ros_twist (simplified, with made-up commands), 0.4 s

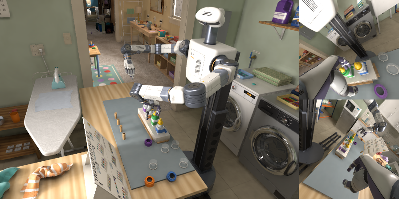R 450 -386 226, 0 1 -100, 0 100 1, 16, tips 15 25 124, 15 69 126, 6 43 74, -10 40 66, -22 39 59. L 462 115 179, 0 0 -100, 95 31 0, 64, tips 15 -7 124, 24 -86 126, 6 -86 125, -10 -40 66, -22 -39 60. Base. Camera 850 1027 866, -32 -80 -50, -94 35 4

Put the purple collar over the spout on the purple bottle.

right_twist: {linear: {x: 0.000, y: 0.000, z: 0.000}, angular: {x: 0.00, y: 0.00, z: 0.00}}
right_gripper: {position: 0.016}
right_thumb: {thumb_x: 0.000, thumb_y: 0.000, thumb_z: 0.000}
right_index: {index_x: 0.000, index_y: 0.000, index_z: 0.000}
right_middle: {middle_x: 0.000, middle_y: 0.000, middle_z: 0.000}
right_ring: {ring_x: 0.000, ring_y: 0.000, ring_z: 0.000}
right_little: {little_x: 0.000, little_y: 0.000, little_z: 0.000}
left_twist: {linear: {x: 0.039, y: 0.054, z: -0.004}, angular: {x: -0.01, y: -0.01, z: 1.05}}
left_gripper: {position: 0.064}
left_thumb: {thumb_x: 0.000, thumb_y: 0.000, thumb_z: 0.000}
left_index: {index_x: 0.000, index_y: 0.000, index_z: 0.000}
left_middle: {middle_x: 0.000, middle_y: 0.000, middle_z: 0.000}
left_ring: {ring_x: 0.000, ring_y: 0.000, ring_z: 0.000}
left_little: {little_x: 0.000, little_y: 0.000, little_z: 0.000}
cmd_vel: {linear: {x: 0.000, y: 0.000}, angular: {z: 0.000}}
